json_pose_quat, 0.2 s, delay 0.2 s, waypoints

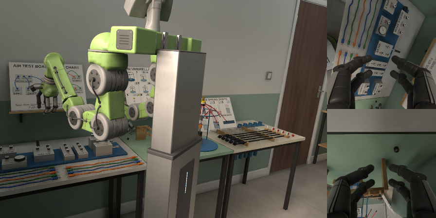R 485 -496 86, -25 -58 -78, 89 -45 5, 30, tips 18 -22 146, 18 23 147, -18 23 146, -18 -23 146. L 555 114 326, 37 -7 -93, 91 -16 37, 40, tips 18 28 147, 18 -28 146, -18 -28 147, -18 28 146. Base. Camera -540 883 639, 48 -85 -22, -86 -50 7
{"right": {"position": [0.485, -0.496, 0.086], "rotation": [0.194, 0.807, 0.487, -0.273], "gripper": 0.030, "thumb": [0.018, -0.022, 0.146], "index": [0.018, 0.023, 0.147], "middle": [-0.018, 0.023, 0.146], "ring": [-0.018, -0.023, 0.146]}, "left": {"position": [0.555, 0.114, 0.326], "rotation": [0.146, 0.753, 0.630, 0.123], "gripper": 0.040, "thumb": [0.018, 0.028, 0.147], "index": [0.018, -0.028, 0.146], "middle": [-0.018, -0.028, 0.147], "ring": [-0.018, 0.028, 0.146]}, "base": [0.000, 0.000, 0.000]}

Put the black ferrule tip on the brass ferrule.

{"right": {"position": [0.526, -0.536, 0.062], "rotation": [0.184, 0.759, 0.578, -0.236], "gripper": 0.029}, "left": {"position": [0.555, 0.113, 0.326], "rotation": [0.146, 0.755, 0.627, 0.123]}}
